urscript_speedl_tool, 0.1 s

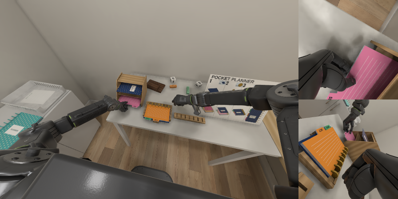R 184 567 409, -7 93 35, -97 -15 21, 0, tips 18 37 68, 14 40 104, 5 36 63, -8 34 55, -19 32 50. L -179 627 466, 50 35 79, 19 -94 30, 0, tips 12 -32 104, 20 -45 106, 5 -45 105, -9 -34 55, -18 -33 49. Base. Camera 1466, 0 78 63, 100 0 0

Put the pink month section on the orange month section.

speedl(in_tool([0.000, 0.000, 0.000, 0.00, 0.00, 0.00]), a=5) # right
rq_move(255) # right
set_thumb([0.000, 0.000, 0.000]) # right
set_index([0.000, 0.000, 0.000]) # right
set_middle([0.000, 0.000, 0.000]) # right
set_ring([0.000, 0.000, 0.000]) # right
set_little([0.000, 0.000, 0.000]) # right
speedl(in_tool([-0.014, 0.013, -0.067, -0.48, -0.04, -0.11]), a=5) # left
rq_move(255) # left
set_thumb([0.002, 0.011, 0.002]) # left
set_index([0.000, 0.000, 0.000]) # left
set_middle([0.000, 0.000, 0.000]) # left
set_ring([0.000, 0.000, 0.000]) # left
set_little([0.000, 0.000, 0.000]) # left
set_base([0.000, 0.000, 0.00])
